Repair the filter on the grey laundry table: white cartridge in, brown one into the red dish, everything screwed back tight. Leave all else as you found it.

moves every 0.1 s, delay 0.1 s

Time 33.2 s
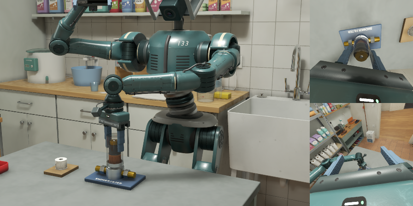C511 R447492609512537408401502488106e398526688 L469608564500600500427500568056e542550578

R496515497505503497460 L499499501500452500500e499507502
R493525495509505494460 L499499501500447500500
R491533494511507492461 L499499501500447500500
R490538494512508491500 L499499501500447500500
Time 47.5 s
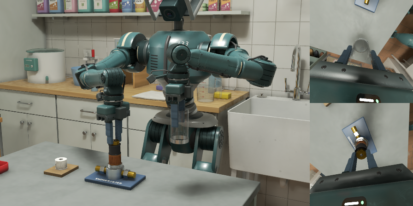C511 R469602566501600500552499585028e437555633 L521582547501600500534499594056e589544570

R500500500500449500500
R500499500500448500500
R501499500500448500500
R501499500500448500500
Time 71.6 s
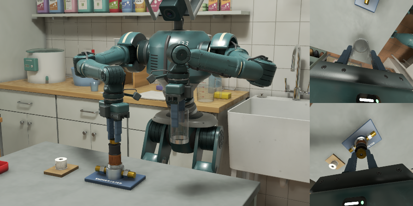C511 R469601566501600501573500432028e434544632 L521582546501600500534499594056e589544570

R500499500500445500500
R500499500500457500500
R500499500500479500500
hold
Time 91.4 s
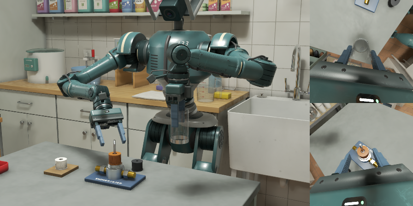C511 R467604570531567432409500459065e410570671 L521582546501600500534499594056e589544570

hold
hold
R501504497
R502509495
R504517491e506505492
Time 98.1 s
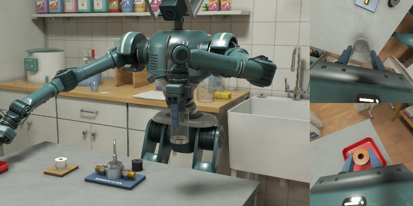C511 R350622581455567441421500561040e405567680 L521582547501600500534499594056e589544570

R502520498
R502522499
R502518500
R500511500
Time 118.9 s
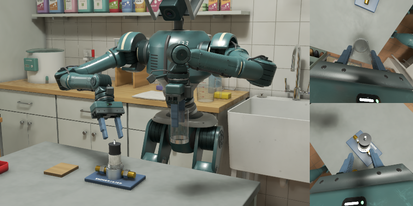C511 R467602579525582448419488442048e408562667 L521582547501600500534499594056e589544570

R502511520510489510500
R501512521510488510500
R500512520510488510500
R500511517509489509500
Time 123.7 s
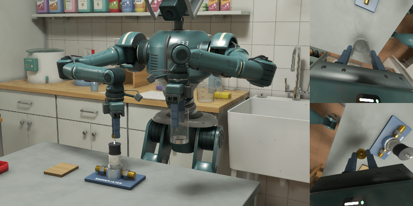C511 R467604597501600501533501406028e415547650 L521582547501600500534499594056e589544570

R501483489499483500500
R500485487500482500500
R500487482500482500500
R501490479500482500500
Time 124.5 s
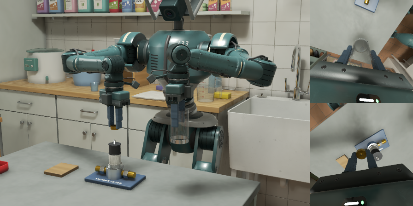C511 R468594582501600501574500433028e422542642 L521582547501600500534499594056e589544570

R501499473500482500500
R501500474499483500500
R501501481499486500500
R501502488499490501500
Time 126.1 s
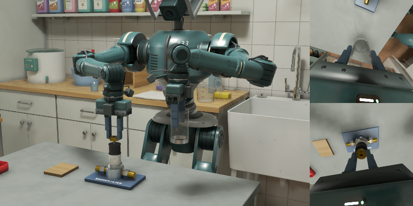C511 R469600566501600500593499464028e434543633 L521582546501600500534499594056e589544570

hold
hold
R500501501
R500503501
R500504501
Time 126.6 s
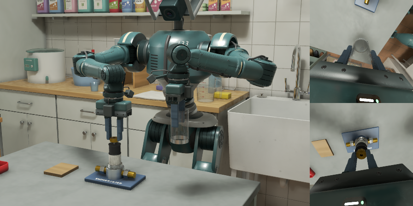C511 R469600566501600500593499464028e434544633 L521582546501600500534499594056e589544570

R500504501500504500500
R500502501500522500500
R499502501501542500500
R499502501501553500500
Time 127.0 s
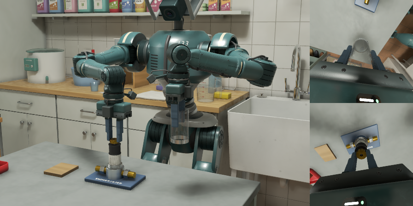C511 R469601566501600500577500437028e434544633 L521582547501600500534499594056e589544570

R499502502500555500500
R499502502500555500500
R499502502501555500500
R499502502501555500500
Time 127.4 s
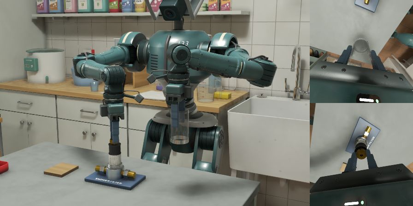C511 R469601566500600500507500400028e434545633 L521582546501600500534499594056e589544570

R499502502500555500500
R499502502500555499500
R499502502501555499500
R499502503501555500500
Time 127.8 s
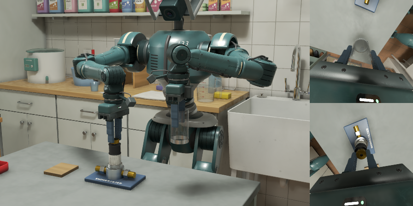C511 R469601566501600500440500420028e434546633 L521582546501600500534499594056e589544570

R499502503501555500500
R499502503501555500500
R500502503501555500500
R500502503501555499500
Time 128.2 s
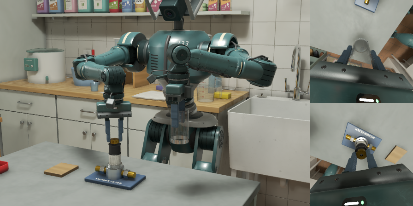C511 R469601566500600499401500488028e434547633 L521582546501600500534499594056e589544570

R500502503501555499500
R500502503501555499500
R500502503501554499500
R500502503501554499500
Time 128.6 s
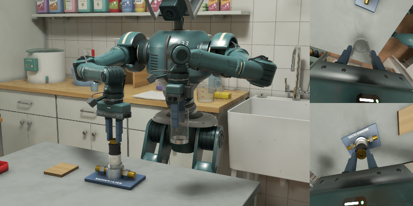C511 R469601566500600499423501564028e434548633 L521582546501600500534499594056e589544570

R500502503501555499500
R500502503501555499500
R501502503501555500500
R501502502501555500500
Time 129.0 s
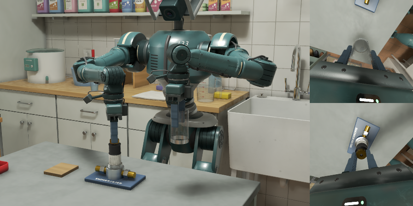C511 R469601566500600500504500600028e435550633 L521582546501600500534499594056e589544570

R501502502501551499500
R500502502501532499500
R500502502501512500500
hold
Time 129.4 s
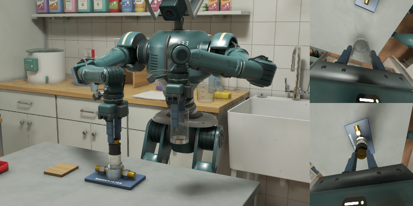C511 R469601566500600500550500586028e435551633 L521582546501600500534499594056e589544570

hold
R500502502501500500511
hold
hold
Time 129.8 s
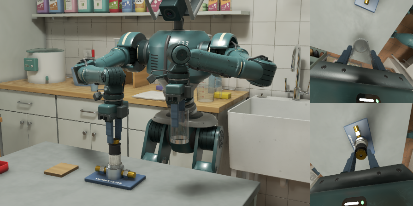C511 R469602566500600500550499586038e435551633 L521582547501600500534499594056e589544570

hold
R501500500500497500500
R501500500500478500500
R500500500500457500500
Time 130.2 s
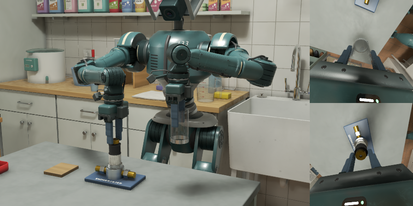C511 R469602566500600501545499589039e435551633 L521582547501600500534499594056e589544570

R500499499500447500500
R500499499500446500500
R500500500500446500500
R500500500500446499500
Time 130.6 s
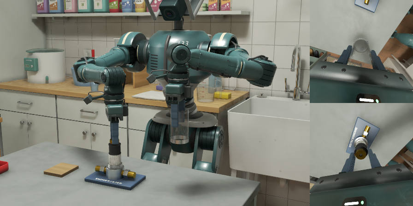C511 R469602566500600501470500595039e435549633 L521582547501600500534499594056e589544570

R500500500500446500500
R499500500500446500500
R500499500500445500500
R500500500500445500500
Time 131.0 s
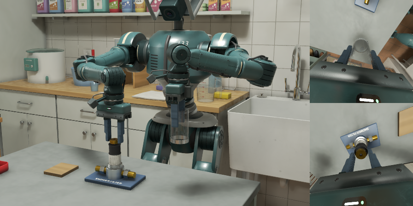C511 R469602566501600501410500543039e434548633 L521582547501600500534499594056e589544570

R500500500500446500500
R500500500500446500500
R500499500500446500500
R500500500500446500500
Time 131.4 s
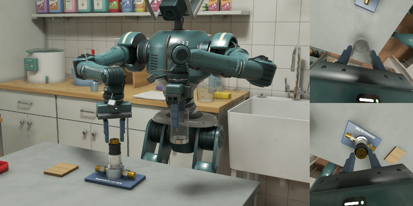C511 R469602566500600501411501455039e434546633 L521582547501600500534499594056e589544570

R500500500500446500500
R500500500500445499500
R500500500500445499500
R500500500500446500500
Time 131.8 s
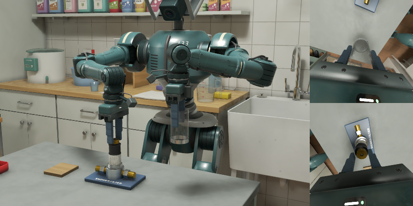C511 R469602566501600501463501407039e434545633 L521582547501600500534499594056e589544570

R500500499500446500500
R500499499500446500500
R500499500500446500500
R500500500500445500500
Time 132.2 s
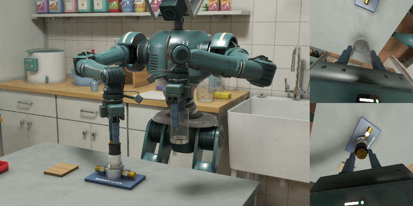C511 R469602566501600501551500414039e434544632 L521582546501600500534499594056e589544570

R500500500500445500500
R500500500500446500500
R500500500500446500500
R500500500500450500500
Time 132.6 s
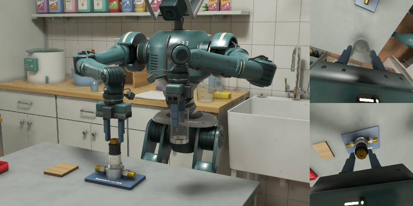C511 R469602566501600501598500478039e434543632 L521582547501600500534499594056e589544570

R500500500500468500500
hold
hold
R500500500500500500461
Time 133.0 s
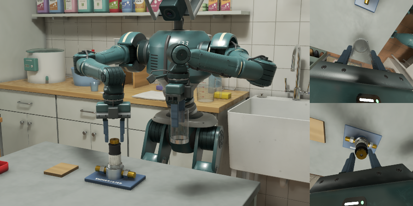C511 R469602566501600501600499506039e434543632 L521582547501600500534499594056e589544570

hold
hold
hold
R500500500500504500500
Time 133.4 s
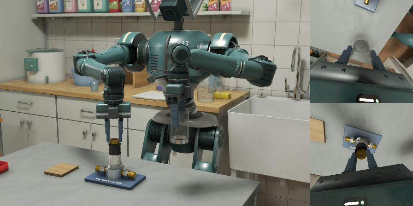C511 R469602566501600501600499507028e434543632 L521582547501600500534499594056e589544570

R500500500500523500500
R500500500500543500500
R500500500500552500500
R500500500500554500500
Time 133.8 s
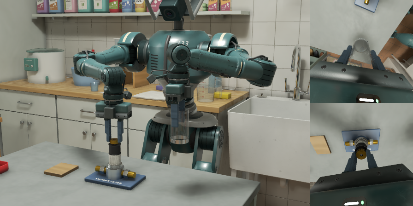C511 R469602566501600501589500455028e434543632 L521582547501600500534499594056e589544570

R500500500500555500500
R500500500500555500500
R499500500500554500500
R499500500500554500500e499505502
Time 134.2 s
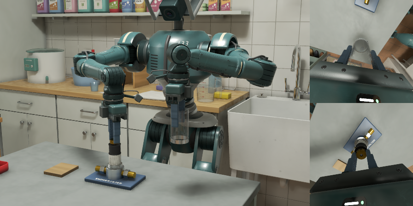C511 R469602566501600501538500407028e434544632 L521582547501600500534499594056e589544570

R499500500500555500500
R500500501500555500500
R500500501500554500500
R500500501500554500500
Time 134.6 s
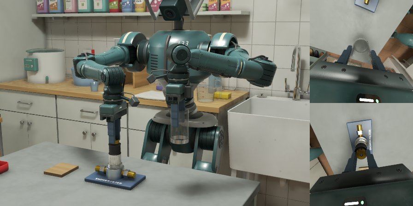C511 R469602566501600500449501414028e434545633 L521582546501600500534499594056e589544570

R500500501500554500500
R500500501501554500500
R500500501501555500500
R500500501500555500500
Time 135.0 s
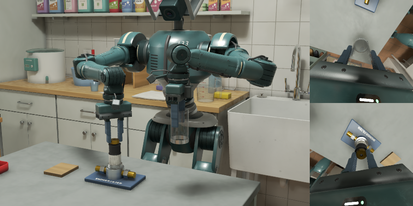C511 R469602566501600500405501468028e434546633 L521582546501600500534499594056e589544570

R500500501500554500500
R500500501501554500500
R500500501501554500500
R500500501500554500500
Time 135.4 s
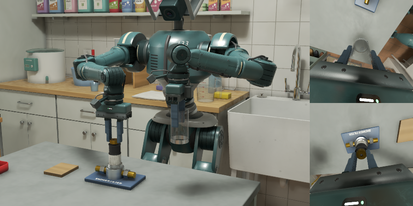C511 R469602566501600501417500556028e435547633 L521582546501600500534499594056e589544570

R500500501500555500500
R500500501500555500500
R500500501500554500500
R500500501500554500500
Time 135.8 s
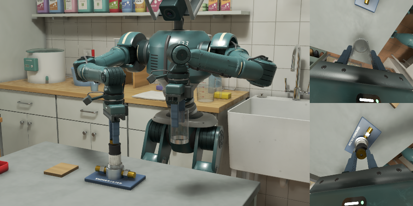C511 R469602566500600500484500599028e435549633 L521582546501600500534499594056e589544570

R500500501500555500500e502508500
R500500501500551500500
R500500501500532500500
hold
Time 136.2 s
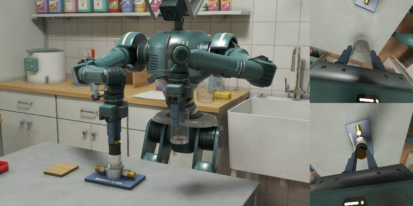C511 R469602566500600500547500588028e435551633 L521582546501600500534499594056e589544570

hold
hold
R500500501500500500511
hold
hold
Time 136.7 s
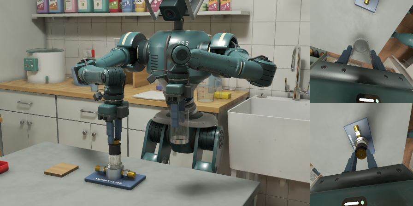C511 R469602566500600500551500586028e435551633 L521582546501600500534499594056e589544570

hold
R500500499500487500500
R500500499500466500500
R500500500500451500500
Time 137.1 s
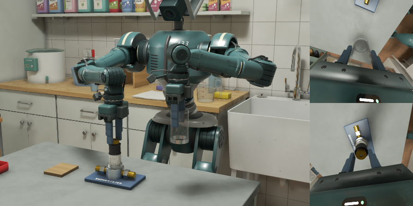C511 R469602566500600501545499590039e435551633 L521582547501600500534499594056e589544570

R500500500500446499500
R500500500500446500500
R500500500500446500500
R501500500500445500500
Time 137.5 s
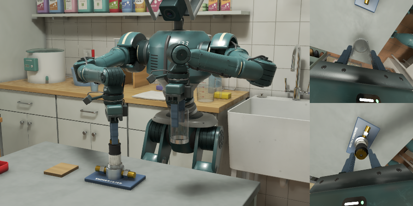C511 R469602566500600501460500592039e435549633 L521582547501600500534499594056e589544570

R500500500500446500500
R500499500500446500500
R500499500500446500500
R500500500500446500500
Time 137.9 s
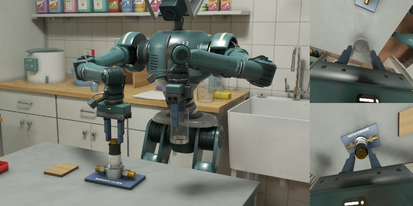C511 R469602566501600501410500543039e435548633 L521582547501600500534499594056e589544570

R500500500500445500500
R500500500500445500500
R500500500500446500500
R500500500500446500500
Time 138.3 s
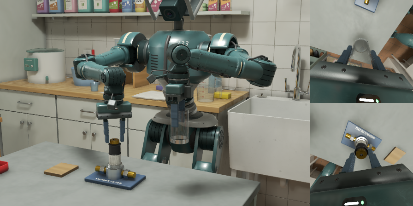C511 R469602566500600501407501464039e434546633 L521582547501600500534499594056e589544570

R500500500500446500500
R500500500500446500500
R500500500500446500500
R500500500500446500500
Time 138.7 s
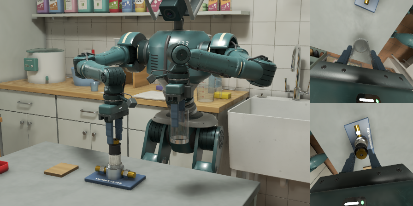C511 R469602566500600500472500404039e434545632 L521582547501600500534499594056e589544570

R500500500500445500500
R499500500500445500500
R499500500500446500500
R500500500501446500500
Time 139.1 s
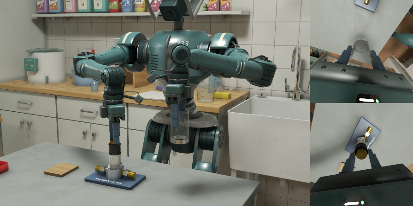C511 R469602566500600500542500409039e434544633 L521582547501600500534499594056e589544570

R500500500501446500500
R500500500500446500500
R500500500500446500500
R500500500500458500500
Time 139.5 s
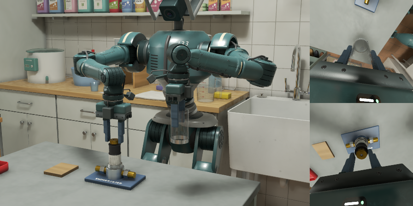C511 R469602566501600501597500478039e434543632 L521582546501600500534499594056e589544570

R501500500500479500500
hold
hold
R500499500500500500461
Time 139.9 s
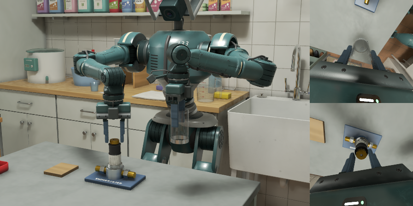C511 R469602566501600501600499506039e434543632 L521582547501600500534499594056e589544570

hold
hold
hold
hold
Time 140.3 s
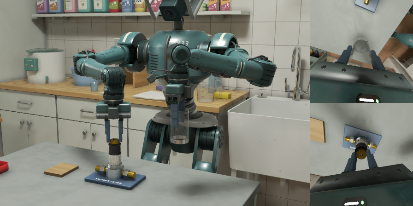C511 R469602566501600501600499507028e434543632 L521582547501600500534499594056e589544570

hold
R500500500500513500500
R500500500500534500500
R500500500500549500500
R500501500500554500500
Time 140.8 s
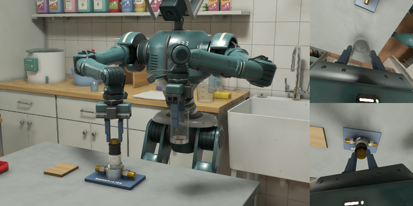C511 R469602566501600501596500474028e434543632 L521582547501600500534499594056e589544570

R500501500500554500500
R500501500500554500500
R500501500500554500500
R500501500500554500500
